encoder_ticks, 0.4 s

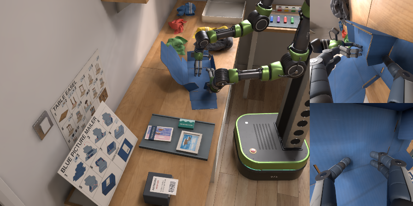R joints -13 9 78 -15 -81 -78, 541 -81 36, 11 45 -88, -13 89 44, 46, tips 0 -35 146, 12 28 146, -12 28 147. L joints -1 -4 90 25 -75 -86, 474 47 85, 20 -89 -41, 5 43 -90, 100, tips 0 60 146, 12 -58 147, -12 -58 146. Torso joints 719. Base. Camera 618 1395 1221, 11 -71 -70, -99 -5 -10
1897,2153,2937,1876,1127,1163,46,0,-35,146,12,28,146,-12,28,147,2037,1997,3072,2330,1195,1071,100,0,60,146,12,-58,147,-12,-58,146,719,0,0,2048

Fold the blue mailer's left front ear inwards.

1900,2152,2924,1885,1143,1163,50,0,-39,147,12,28,146,-12,28,146,1954,2006,3058,2333,1191,1055,100,0,59,146,12,-58,147,-12,-58,146,719,0,0,2048
